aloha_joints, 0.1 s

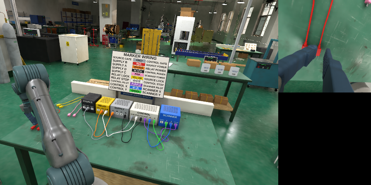R joints -45 42 79 -10 72 -125, 482 385 845, -3 -27 -96, -10 -96 27, 21. Torso joints 44. Base. Camera -337 -197 1481, 91 -3 -41, 0 -100 8
[-0.778, 0.732, 1.381, -0.181, 1.248, -2.179, 0.23, 0.044, 0.000, 0.000, 0.000]

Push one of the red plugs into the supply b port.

[-0.777, 0.747, 1.398, -0.184, 1.215, -2.173, 0.23, 0.044, 0.000, 0.000, 0.000]
